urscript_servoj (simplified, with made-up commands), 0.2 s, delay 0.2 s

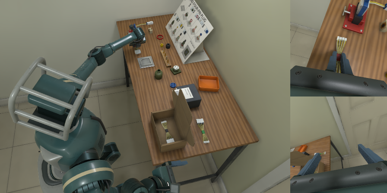R joints 5 82 53 137 -98 93 52, 362 -368 1121, 87 -6 -49, -14 -98 -13, 110. L joints 74 52 -58 44 -141 86 72, 550 651 837, 5 53 -85, 100 -10 0, 13. Torso joints 262. Base. Camera 149 -507 1867, 23 55 -80, 93 -38 0
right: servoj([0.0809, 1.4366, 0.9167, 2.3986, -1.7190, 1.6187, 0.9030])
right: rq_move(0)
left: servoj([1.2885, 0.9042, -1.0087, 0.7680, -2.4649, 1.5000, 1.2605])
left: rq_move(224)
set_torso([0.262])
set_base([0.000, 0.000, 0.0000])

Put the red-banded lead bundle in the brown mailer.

left: servoj([1.2874, 1.0297, -0.9713, 1.1789, -2.3455, 1.6390, 1.1517])
left: rq_move(247)
set_base([0.000, 0.000, 0.0001])
